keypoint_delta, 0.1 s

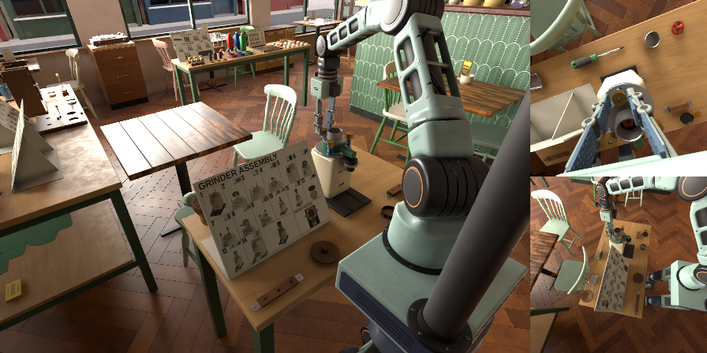R 201 474 1004, 1 100 0, 86 -1 51, 33. Base. Camera 734, -2 57 82, 100 3 0

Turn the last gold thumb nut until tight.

R500499500519500481481500519 B500500500
